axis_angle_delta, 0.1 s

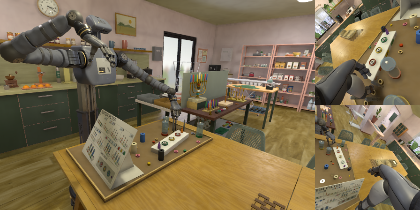R 446 -297 1325, 0 -1 -100, 87 50 0, 96, tips 15 -12 123, 21 106 124, 4 106 125, -13 107 122, -28 104 102. L 565 302 898, 0 0 -100, -79 61 0, 24, tips 15 -27 124, 24 -66 126, 6 -66 126, -10 -40 67, -22 -39 60. Base. Camera 1123 -863 1361, -50 82 -27, 85 53 3

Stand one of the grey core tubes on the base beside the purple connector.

right position: 0.0 0.0 0.0
left position: 0.0 0.0 -2.4; rotation: 0.73 -0.60 -0.32 0.1; gripper: 2.4; thumb: 0.0 0.0 0.0; middle: 0.0 0.0 0.0; ring: 0.0 0.0 0.0; little: 0.0 0.0 0.0
